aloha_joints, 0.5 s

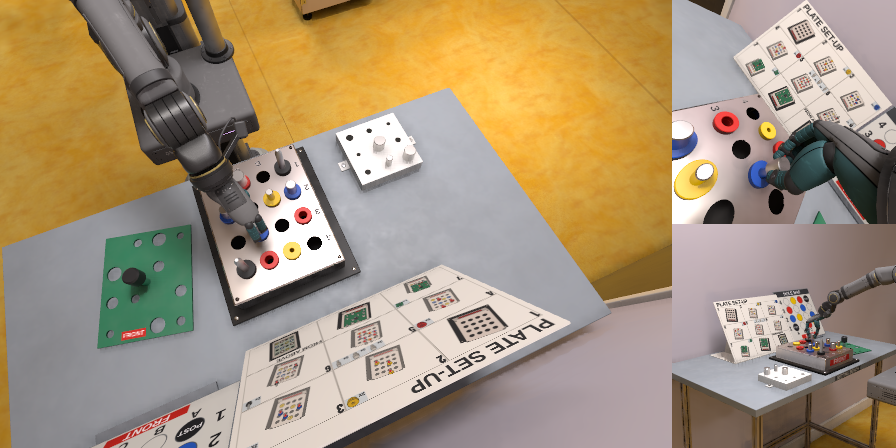R joints -7 9 4 109 -1 25 0, 518 105 101, 0 0 -100, 98 20 0, 13, tips 13 26 104, 18 51 105, 3 52 105. Torso joints 493. Base. Camera 786 159 660, -35 13 -93, 39 92 -1
[-0.127, 0.158, 0.073, 1.908, -0.014, 0.432, 0.001, 0.16, 0.013, 0.026, 0.104, 0.018, 0.051, 0.105, 0.003, 0.052, 0.105, 0.493, 0.000, 0.000, 0.000]

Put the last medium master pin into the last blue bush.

[-0.130, 0.188, 0.070, 1.939, -0.021, 0.371, 0.008, 0.16, 0.013, 0.025, 0.104, 0.018, 0.052, 0.105, 0.003, 0.053, 0.105, 0.493, 0.000, 0.000, 0.000]
